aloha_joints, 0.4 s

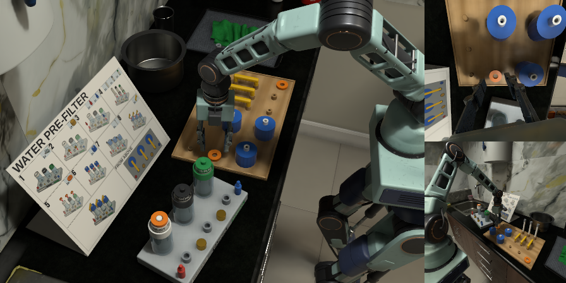R joints -31 42 -38 106 35 44 57, 514 17 64, 1 0 -100, -99 -13 -1, 52. Torso joints 405. Base. Camera 370 883 1082, 11 -65 -75, -98 -17 0
[-0.547, 0.725, -0.666, 1.850, 0.618, 0.773, 0.990, 0.38, 0.405, 0.000, 0.000, 0.000]

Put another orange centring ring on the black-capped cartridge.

[-0.516, 0.778, -0.625, 1.846, 0.651, 0.731, 0.966, 0.38, 0.405, 0.000, 0.000, 0.000]
